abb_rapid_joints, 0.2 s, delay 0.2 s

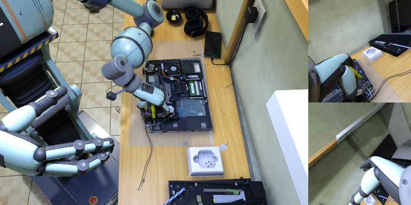R joints 63 36 -30 127 -118 72 -74, 506 -37 492, 7 94 -32, 99 -10 -8, 96, tips 15 -12 123, 21 106 124, 4 106 125, -13 107 122. L joints 23 49 -54 137 1 -102 98, 427 219 78, 20 -7 -98, -81 -58 -12, 6, tips 18 -32 106, 18 -62 108, 7 -44 72, -10 -40 65. Torso joints 488. Camera 707 -103 814, -36 41 -84, 74 67 1
T_ROB_R: MoveAbsJ [63.0,36.1,-29.7,126.5,-118.1,71.7,-74.0], vmax, fine, tool0;
T_ROB_R: g_MoveTo 96.0;
T_ROB_R: Set_thumb [14.9,-12.0,123.1];
T_ROB_R: Set_index [21.1,105.6,124.2];
T_ROB_R: Set_middle [3.9,106.3,125.3];
T_ROB_R: Set_ring [-12.5,106.7,121.6];
T_ROB_L: MoveAbsJ [22.8,48.6,-54.3,137.3,0.7,-101.5,98.1], vmax, fine, tool0;
T_ROB_L: g_MoveTo 6.2;
T_ROB_L: Set_thumb [17.7,-31.7,106.5];
T_ROB_L: Set_index [17.8,-62.0,107.9];
T_ROB_L: Set_middle [6.7,-43.7,72.2];
T_ROB_L: Set_ring [-9.8,-39.8,64.8];
Set_torso [487.7];

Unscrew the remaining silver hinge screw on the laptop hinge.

T_ROB_R: MoveAbsJ [62.8,36.3,-29.6,126.5,-118.0,71.6,-74.1], vmax, fine, tool0;
T_ROB_L: MoveAbsJ [22.1,65.5,-51.7,135.7,16.0,-62.5,75.4], vmax, fine, tool0;
T_ROB_L: g_MoveTo 6.0;
T_ROB_L: Set_thumb [17.7,-31.8,106.5];
T_ROB_L: Set_index [17.9,-61.6,107.7];
T_ROB_L: Set_middle [5.7,-43.4,73.7];
T_ROB_L: Set_ring [-9.8,-40.0,65.5];
